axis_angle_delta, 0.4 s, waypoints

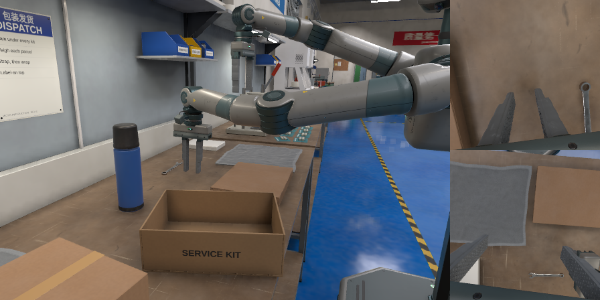R 700 34 317, 0 0 -100, 0 100 0, 128. L 813 236 38, 4 0 -100, 99 12 4, 36. Camera 283 1140 383, 39 -88 -26, -91 -41 0

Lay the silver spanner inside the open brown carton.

right position: 0.1 0.0 0.1; rotation: 0.78 -0.47 0.42 0.1
left position: 8.3 -4.0 1.0; rotation: 0.03 -1.00 0.03 21.1
